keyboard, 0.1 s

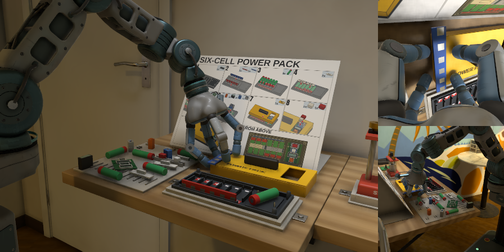R 85 262 768, 37 90 -24, 15 -31 -94, 56, tips 0 -37 157, 37 0 157, 0 37 157, -38 0 157. Base. Camera 1095, 0 24 97, 100 -2 0

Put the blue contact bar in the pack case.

> d1 s1
